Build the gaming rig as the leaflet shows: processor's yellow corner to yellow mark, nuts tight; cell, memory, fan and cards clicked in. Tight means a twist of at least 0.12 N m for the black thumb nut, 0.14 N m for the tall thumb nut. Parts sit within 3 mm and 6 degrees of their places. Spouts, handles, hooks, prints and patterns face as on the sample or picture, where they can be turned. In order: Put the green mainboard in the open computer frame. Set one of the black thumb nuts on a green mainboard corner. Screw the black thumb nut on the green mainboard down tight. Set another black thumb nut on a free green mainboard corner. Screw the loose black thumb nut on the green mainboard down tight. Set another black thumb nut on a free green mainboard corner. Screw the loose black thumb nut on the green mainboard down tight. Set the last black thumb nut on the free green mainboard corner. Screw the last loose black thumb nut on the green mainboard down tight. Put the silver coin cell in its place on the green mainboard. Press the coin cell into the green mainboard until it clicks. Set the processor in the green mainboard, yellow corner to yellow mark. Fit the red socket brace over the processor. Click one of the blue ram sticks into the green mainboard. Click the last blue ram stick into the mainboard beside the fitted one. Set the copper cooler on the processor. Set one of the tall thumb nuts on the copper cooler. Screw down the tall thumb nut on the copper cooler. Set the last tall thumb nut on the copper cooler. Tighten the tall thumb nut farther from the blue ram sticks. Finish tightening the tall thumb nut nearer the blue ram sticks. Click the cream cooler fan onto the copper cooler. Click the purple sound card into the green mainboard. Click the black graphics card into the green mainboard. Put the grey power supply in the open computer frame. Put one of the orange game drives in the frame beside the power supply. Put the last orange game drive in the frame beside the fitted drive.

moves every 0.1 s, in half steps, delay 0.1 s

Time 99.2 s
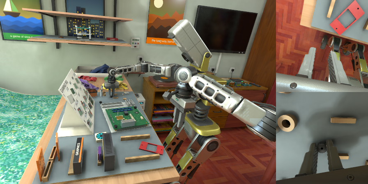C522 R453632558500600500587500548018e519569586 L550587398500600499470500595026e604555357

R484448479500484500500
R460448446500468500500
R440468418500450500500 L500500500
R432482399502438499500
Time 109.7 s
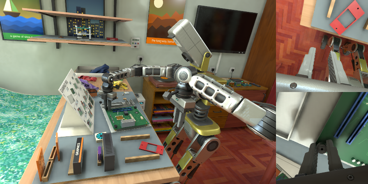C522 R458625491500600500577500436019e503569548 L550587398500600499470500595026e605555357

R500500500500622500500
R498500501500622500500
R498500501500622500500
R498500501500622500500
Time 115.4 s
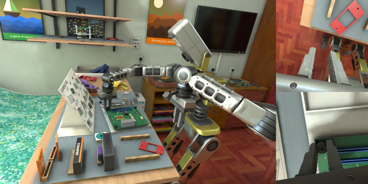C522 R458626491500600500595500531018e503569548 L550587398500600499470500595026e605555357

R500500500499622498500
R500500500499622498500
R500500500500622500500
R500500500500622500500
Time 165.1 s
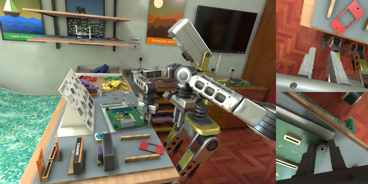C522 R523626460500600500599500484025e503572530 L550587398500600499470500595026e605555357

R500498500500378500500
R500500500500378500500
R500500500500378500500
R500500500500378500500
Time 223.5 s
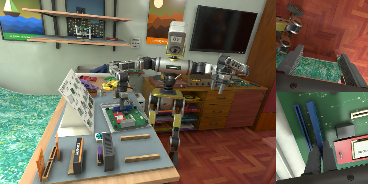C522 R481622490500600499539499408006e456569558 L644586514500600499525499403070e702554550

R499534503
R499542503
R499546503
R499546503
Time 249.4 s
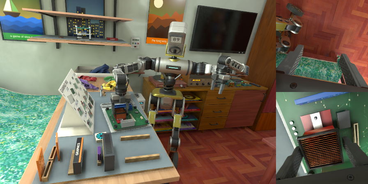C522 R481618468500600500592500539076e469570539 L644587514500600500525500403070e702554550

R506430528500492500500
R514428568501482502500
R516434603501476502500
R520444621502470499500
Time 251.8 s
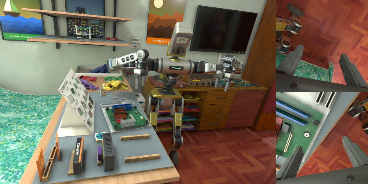C522 R514587504500600500542500591076e461561539 L663586533500600500550500413070e710554587

B500500540
R498500501 B500500524
hold
R496500502 L497500499
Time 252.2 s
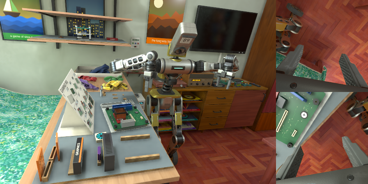C522 R524587498500600500533500595076e466561529 L669586543500600500559500419070e710554598

hold
R500500500
hold
hold
hold
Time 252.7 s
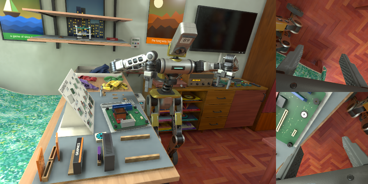C522 R524587498500600500533500594076e465561530 L668586542500600500558500419070e710554597

B501500500
B507500500
B516500499
B526500498
B535500498
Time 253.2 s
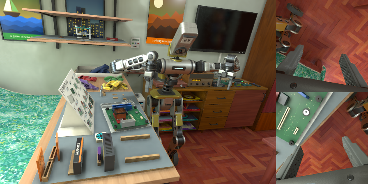C522 R525587492500600499533500594076e467561524 L670586536500600500558499419070e711554591

B543500498
B550500498
B556500497
B561500497
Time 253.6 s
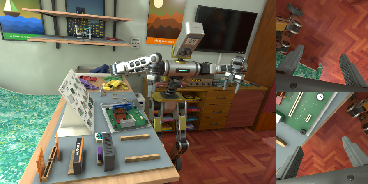C522 R529587472500600499534500594076e471561505 L674586515500600500557499418070e716554569

B565500497
B569500497
B570499496
B570499496
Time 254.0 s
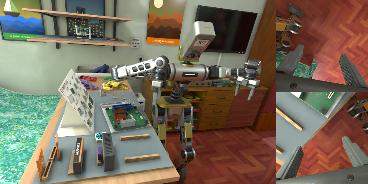C522 R534587444500600500535500594076e476561477 L680587486500600500557500418070e722554540

B569500496
B567500497
B563500497
B558500497
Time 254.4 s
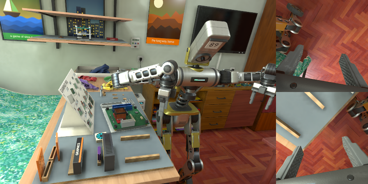C522 R539587416500600500536500593076e482561450 L685587456500600500556500417070e728554510

B552500497
B545500498
B538500498
B529500499
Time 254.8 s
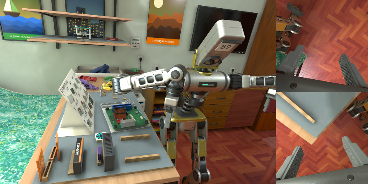C522 R542587397500600500536500593076e485561431 L689587436500600500555500417070e732554489

B520500499
B510500499
B503500497
B500500492
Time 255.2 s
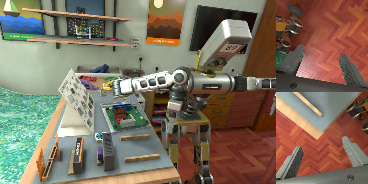C522 R543587392500600500537500593076e486561426 L689587430500600500555500416070e733554483

B500500482
B500500472
R498500501 L499500498 B500500462
B500500453
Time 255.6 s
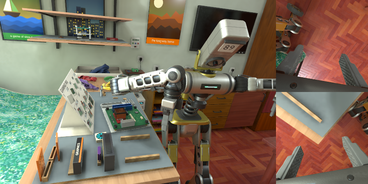C522 R535587397500600500544500590076e481561436 L685586424500600500548500412070e732554473

R498500501 B501500445
L499500498 B501500439
B500500433
B500500427
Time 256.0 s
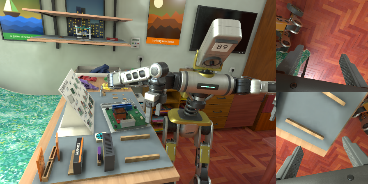C522 R520587410500600500559500581076e474561458 L672587410500600500532500405070e727554450

L498500501 B500500423
B500500420
B500500419
R499500503 B500500418
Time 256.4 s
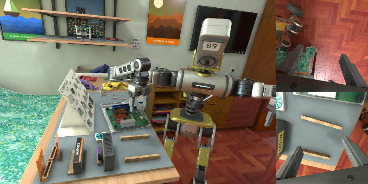C522 R504587432500600499577500564076e471561489 L651587395500600500509500400070e715554421

B500500419
B500500421
B500500424
B500500428
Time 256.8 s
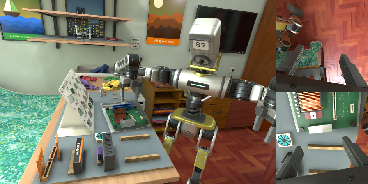C522 R494587457500600499590500544076e475561520 L628587386500600500485500401070e696554396

B500500434
B500500441
R501500497 B500500448
L502500499 B500500456
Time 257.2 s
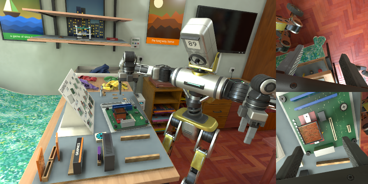C522 R490587477500600499596500527076e483561543 L609587383500600500467500406070e678554381

B500500465
B500500474
L503500501 B500500484
R499500498
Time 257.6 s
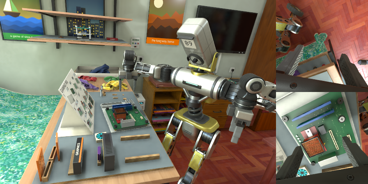C522 R490587486500600499598500519076e488561552 L601587383500600500459500409070e669554375

hold
hold
hold
hold
R480506524500498500500
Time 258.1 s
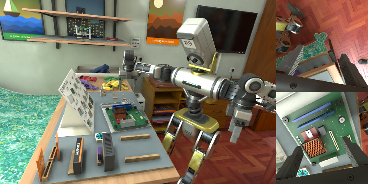C522 R489587486500600500598500519076e488561552 L601587383500600500459500409070e669554375

R458514552500496500500
R438520579500492500500
R425524594500490500460
R419526601500488500500
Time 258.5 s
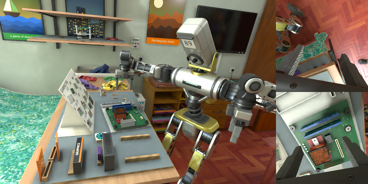C522 R479590498500600500597500523076e497560566 L601587383500600500459500409070e669554375

R418526604500486500500
R418526604501486502500
R418526604501484502500
R418526604501484502500
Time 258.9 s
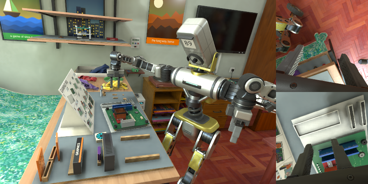C522 R462596520500600499595500532036e506558576 L601587383500600500459500409070e669554375

R418528604501484502500
R417526602500486500500
R419526601500486500500
R424530592501488502500
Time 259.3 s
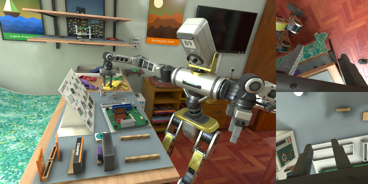C522 R444601543501600499591500542036e507558576 L601587383500600500459500409070e669554375

R432534582503490501500
R451540556503492501500
R472542530
R488526512
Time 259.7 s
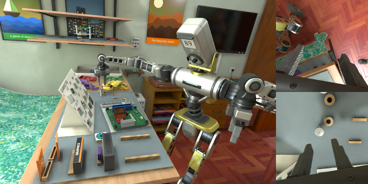C522 R432609559500600500588500548036e502560573 L601587383500600500459500409070e669554375

hold
R498500496
hold
R499504498
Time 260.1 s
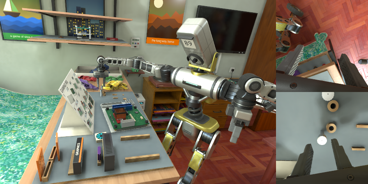C522 R431611560500600500587500549036e502560572 L601587383500600500459500409070e669554375

R499524498
R501544497
R501550497
R500540500
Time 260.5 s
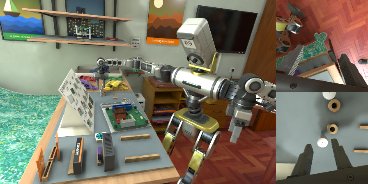C522 R431617559500600500587500549036e502560572 L601587383500600500459500409070e669554375

R500522500
hold
R500500500
R500500500498500501464
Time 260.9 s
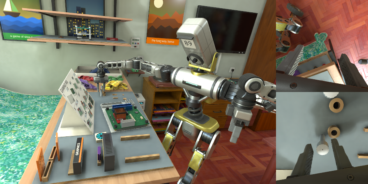C522 R431621559500600500587500548036e502560572 L601587383500600500459500409070e669554375

hold
hold
hold
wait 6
R500472496500496500500
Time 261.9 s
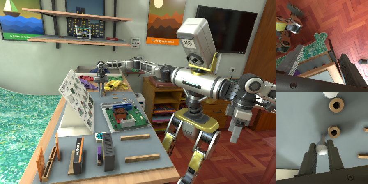C522 R431621559500600500587501548020e502560572 L601587383500600500459500409070e669554375

R507446486500488500500
R525444458502472499500
R543456427502454499500
R553470409500440500500e509498511
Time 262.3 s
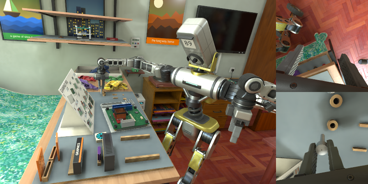C522 R435612553500600500579500561020e504559574 L601587383500600500459500409070e669554375

R554480407499432498500e504504509
R553486405499428498500
R551486406499424498500
R553488409499422498500
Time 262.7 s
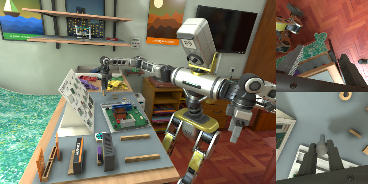C522 R446607533499600500540500592020e504559574 L601586383500600500459500409070e669554375

R551486410499422498500
R550486413499424498500
R549486411500424500500
R551488410500424500500
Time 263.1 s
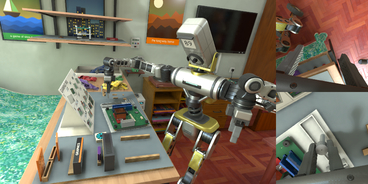C522 R457604514500600500483500599020e499561569 L601587383500600500459500409070e669554375

R553488409499424498500
R554488407499428498500
R554490407500432500500e459508444
R550500413500440500500
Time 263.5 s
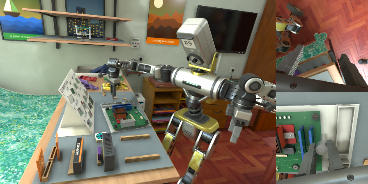C522 R468602494500600500433500575020e491564558 L601587383500600500459500409070e669554375

R544512423499452498500
R529530447499468498500
R516538473498480501500
R507526490498490501500
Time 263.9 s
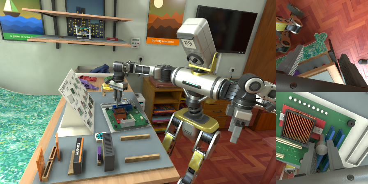C522 R476606480500600500413500550020e487566550 L601587383500600500459500409070e669554375

hold
hold
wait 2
R500500500
R500502500
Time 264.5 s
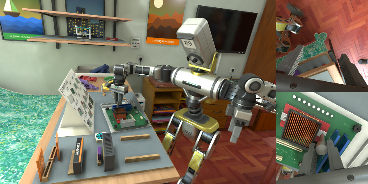C522 R477608479500600500412500547020e487566550 L601587383500600500459500409070e669554375

R501506502
R501508502
R501508502
R500508500
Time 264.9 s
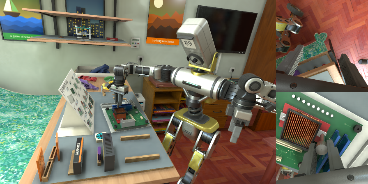C522 R477609480500600500412500547020e487567550 L601587383500600500459500409070e669554375

R500510500
R500510500
R500508500
R500504500
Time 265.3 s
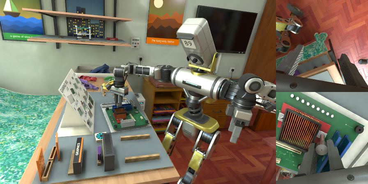C522 R477611480500600500412500548020e487567550 L601587383500600500459500409070e669554375

hold
hold
R502504499500550500500
R502504499500600500500
R502504499500620500500
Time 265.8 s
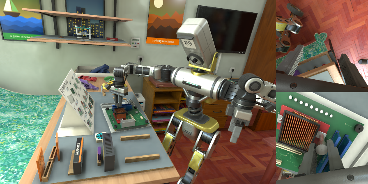C522 R477611480500600500426500567020e487567550 L601587383500600500459500409070e669554375

R501504497500622500500
R501504497500622500500
R501502497500622500500
R501504497500622500500e499498498
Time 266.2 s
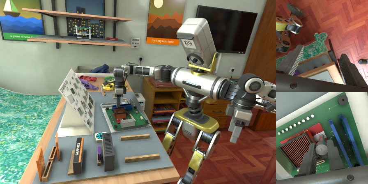C522 R477611479500600500505500600020e487568550 L601587383500600500459500409070e669554375

R501504497500624500500
R501504497500624500500
R499502498499622498500
R499504498499622498500
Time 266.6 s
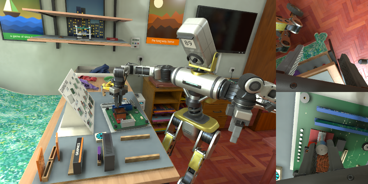C522 R477611479500600500582500558020e487568550 L601587383500600500459500409070e669554375

R499504498500622500500e499498498
R499504498500622500500
R500502500500622500500
R500504500500622500500
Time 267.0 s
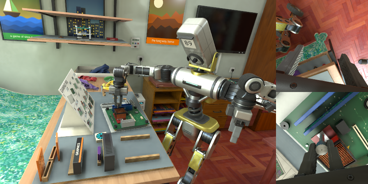C522 R477611479500600500596500472020e487568549 L601587383500600500459500409070e669554375

R500504500500622500500
R500504500500622500500
R500504500500622500500e500498500
R500504500500622500500
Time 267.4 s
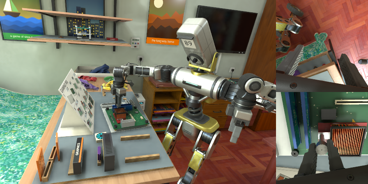C522 R476611479500600500538500408020e487568550 L601587383500600500459500409070e669554375

R501504502500622500500
R501504502500622500500
R503504501500622500500
R502504499500622500500e500498500
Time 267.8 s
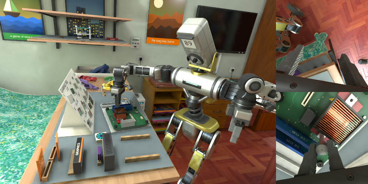C522 R476611480500600500452500412020e487568550 L601587383500600500459500409070e669554375

R502504499500614500510
R502504499500572500506
R500500500500518500500
R500498500500456500500
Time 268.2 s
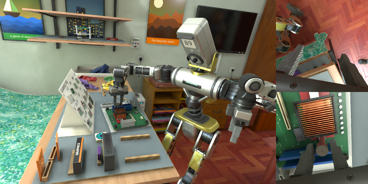C522 R477612480500600500409500460026e487568550 L601587383500600500459500409070e669554375

R500500500500406500500
R499500498500382500500
R499500498500378500500
R499500498500378500500
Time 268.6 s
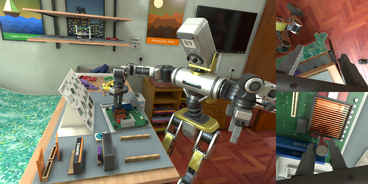C522 R477612479500600500454500411026e487568550 L601587383500600500459500409070e669554375

R500500500500378500500e499496498
R500500500500378500500
R500500500500378500500
R502500499500378500500
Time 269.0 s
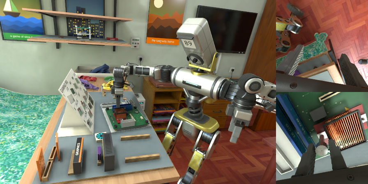C522 R477612479500600500541500409026e487568550 L601587383500600500459500409070e669554375

R502500499500378500500
R502500499499378498500e500496500
R500500500499380498500
R500500500500380500500
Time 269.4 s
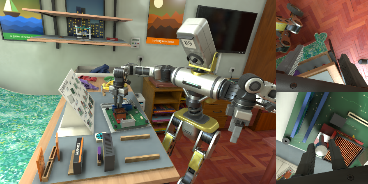C522 R477612479501600500597500475026e487568550 L601586383500600500459500409070e669554375

R500500500500378500500
R500498500500378500500
R500500500500378500500
R501500502500378500500
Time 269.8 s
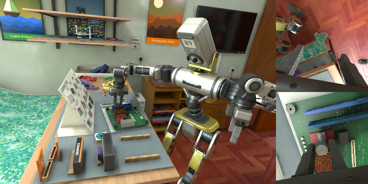C522 R477611479500600500580500560026e487568549 L601587383500600500459500409070e669554375

R500500500499378498500e501494506
R500500500499378498500
R500500500500380500500
R500500500500380500500
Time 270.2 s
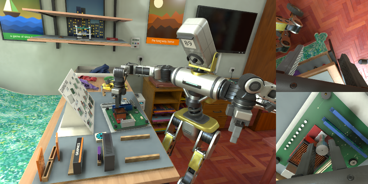C522 R477612479501600500503500600026e487567550 L601587383500600500459500409070e669554375

R500500500500378500500
R498500501500378500500
R500500500500386500500
R500500500500428500500
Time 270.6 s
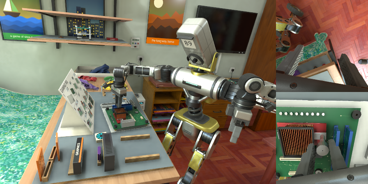C522 R477612479500600500424500565026e487568550 L601587383500600500459500409070e669554375

R500500500500472500500
hold
hold
R500500500500502500474
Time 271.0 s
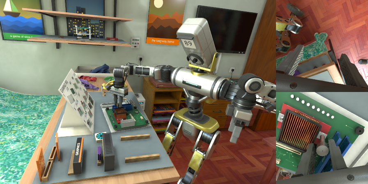C522 R477612479500600500412500547026e487568550 L601587383500600500459500409070e669554375

hold
hold
hold
R502500499500508500500
